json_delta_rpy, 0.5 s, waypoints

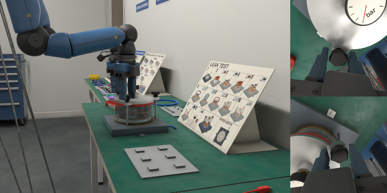R 455 -153 147, 0 0 -100, -81 -58 0, 42. L 461 6 146, 1 -1 -100, -82 -58 0, 41. Base. Camera 174 -1214 342, 31 93 -18, 95 -31 1

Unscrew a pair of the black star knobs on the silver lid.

{"right": {"position": {"x": -0.5, "y": -0.2, "z": 0.0}, "rotation": {"roll": 0.2, "pitch": -0.3, "yaw": -66.1}}, "left": {"position": {"x": 0.2, "y": 0.0, "z": -1.0}, "rotation": {"roll": 0.7, "pitch": 0.3, "yaw": -66.1}}, "base": {"forward": 0.3, "left": 0.1, "turn_left": 0.1}}
